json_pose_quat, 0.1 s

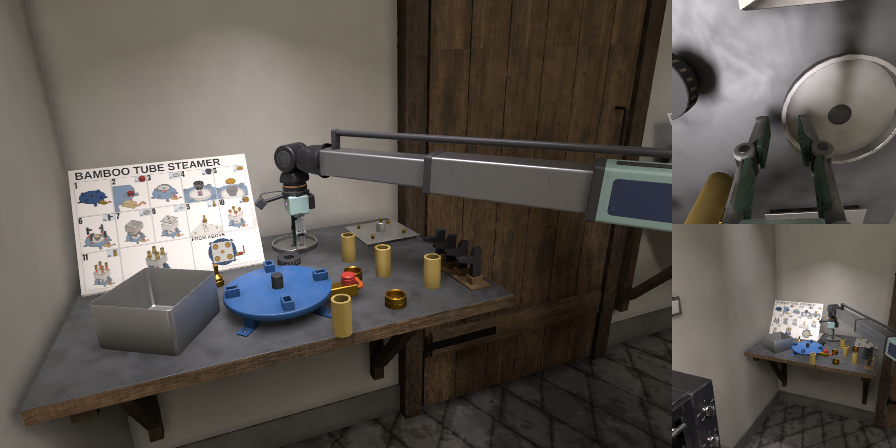R 657 -760 34, 0 0 -100, -2 -100 0, 28. Base. Camera 891 293 430, -29 -90 -31, -95 32 -5
{"arm": {"position": [0.657, -0.760, 0.034], "rotation": [0.000, 1.000, -0.008, 0.000], "gripper": 0.028}, "base": [0.000, 0.000, 0.000]}

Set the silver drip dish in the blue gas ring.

{"arm": {"position": [0.658, -0.760, 0.021]}}
